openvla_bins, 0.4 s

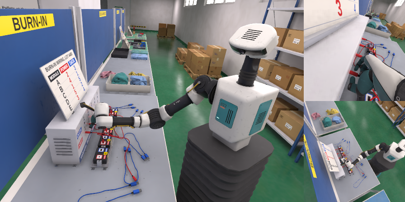R -373 152 1137, -46 80 38, -3 -45 89, 11, tips 19 28 107, 18 64 108, 7 45 64, -10 43 57, -22 41 51. Base. Camera 1619, 8 -89 -44

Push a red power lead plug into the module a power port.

147 105 117 128 128 128 36 127 130 127 128 127 128 128 127 133 128 127 133 128 128 132 128 128 128
